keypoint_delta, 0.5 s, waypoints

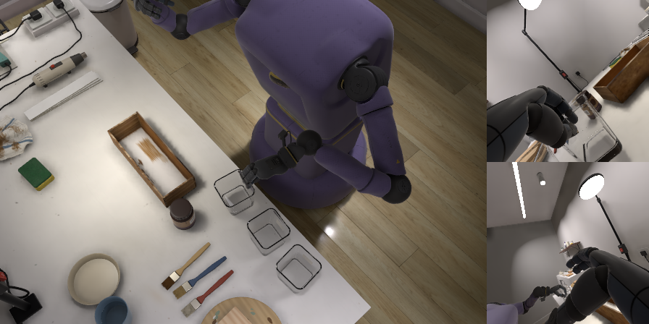R -247 936 1047, 89 24 -39, -26 -43 -87, 83, tips 17 -11 104, 26 92 107, 7 92 107. L 8 1139 566, -47 84 -27, 73 54 41, 0, tips 17 -33 105, 26 -48 106, 7 -48 106. Camera 1249, -1 87 48, 100 1 0

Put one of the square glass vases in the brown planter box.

R500500500500500500500500500 L481431515498499498498499499t504474486i500520488m500512494
